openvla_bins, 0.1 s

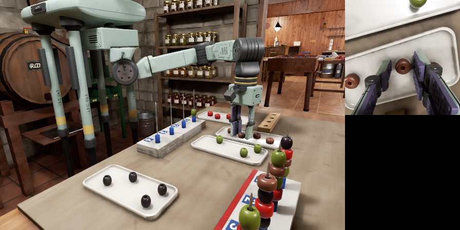R 220 51 678, 3 96 29, -60 -22 77, 33. Base. Camera 291, -3 -96 -29

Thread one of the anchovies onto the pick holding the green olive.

128 128 128 128 128 128 39 128 128 128
